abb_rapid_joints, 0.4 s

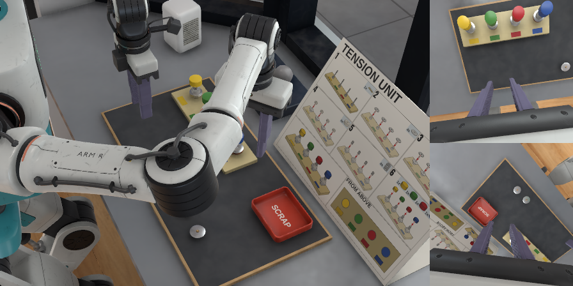R joints 104 40 -95 93 -78 93 9, 488 -194 202, -1 0 -100, -70 71 1, 42. L joints 97 26 -97 120 -86 83 -78, 336 58 124, 0 -1 -100, 14 -99 1, 42. Torso joints 286. Base. Camera 164 -927 1066, 22 64 -73, 95 -32 1
T_ROB_R: MoveAbsJ [104.3,39.5,-95.5,93.0,-78.5,93.1,8.6], vmax, fine, tool0;
T_ROB_R: g_MoveTo 41.6;
T_ROB_L: MoveAbsJ [97.2,25.9,-96.7,120.4,-86.5,83.3,-78.3], vmax, fine, tool0;
T_ROB_L: g_MoveTo 42.2;
Set_torso [286.2];
Set_base [0.0,0.0,0.0];

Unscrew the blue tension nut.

T_ROB_R: MoveAbsJ [101.9,30.5,-99.4,88.6,-79.2,87.0,62.2], vmax, fine, tool0;
T_ROB_L: MoveAbsJ [97.0,25.7,-96.8,120.3,-86.6,83.3,-77.7], vmax, fine, tool0;
Set_torso [287.8];
